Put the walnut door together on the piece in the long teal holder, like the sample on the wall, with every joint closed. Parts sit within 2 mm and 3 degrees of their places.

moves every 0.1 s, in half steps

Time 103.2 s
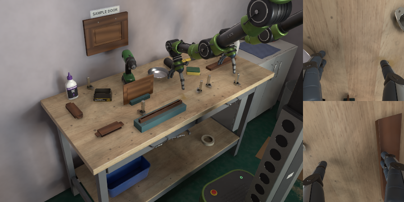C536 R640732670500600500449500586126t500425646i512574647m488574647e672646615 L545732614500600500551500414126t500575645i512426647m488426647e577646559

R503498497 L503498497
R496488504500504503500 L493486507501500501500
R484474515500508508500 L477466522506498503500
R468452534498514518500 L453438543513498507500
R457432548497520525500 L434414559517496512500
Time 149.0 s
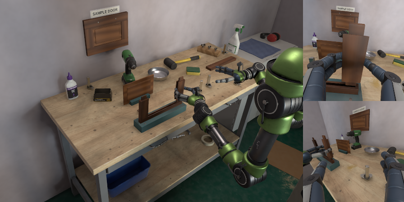C536 R601700586402510519519500598126t500425646i512574647m488574647e683715512 L544707554436500577577500564043t500530644i512470646m488470646e603717422

L499502498
hold
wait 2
L500488497
L500476497
L500474497
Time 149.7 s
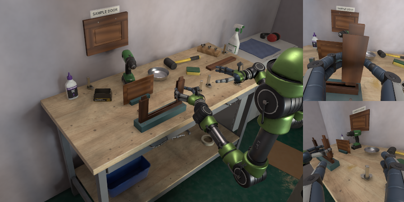C536 R600700586402510519519500598126t500425646i512574647m488574647e683715512 L543706554436500577577500564043t500530644i512470646m488470646e603717423

L502482499500500500500
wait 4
Li500529490
hold
hold
L499500496
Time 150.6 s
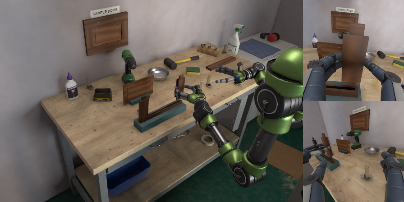C536 R600700586402510519519500598126t500425646i512574647m488574647e683715512 L544704554436500577577500564043t500530644i512470646m488470646e603717423

L500502493500504500500
L501506492
L501510492500504500500
L503512493
L502514496
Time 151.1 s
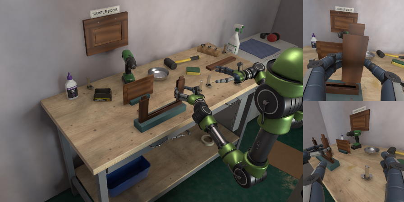C536 R600700586402510519519500598126t500425646i512574647m488574647e683715512 L544706553437500578578500563043t500530644i512470646m488470646e603717422

L500514497
L502514499
L500512497
L500514497
L500512497
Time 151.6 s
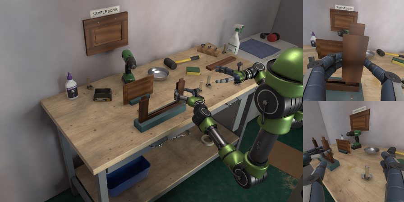C536 R600700586402510519519500598126t500425646i512574647m488574647e683715512 L544709553438500578578500562043t500530644i512470646m488470646e604717422

L500514497
L500514497
L500514497
L500514497
L500512497
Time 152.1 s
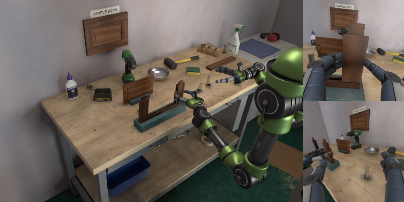C536 R601700586402510519519500598126t500425646i512574647m488574647e683715512 L544712553438500578578500562043t500530644i512470646m488470646e604717421

L500508497
L502506499
L500498497
hold
hold
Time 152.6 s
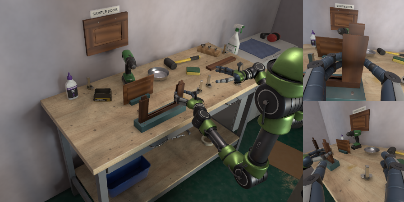C536 R601700586402510519519500598126t500425646i512574647m488574647e683715512 L544713553438500578578500562043t500530644i512470646m488470646e604717421

hold
Lt500469489
hold
Lt500479494i500519494m500520494
R500496497 L502500496t500495499i500505499m500505499
R500492497 Lt500501500i500499500m500499500
R500490497 L504500495t500502500i500497500m500497500
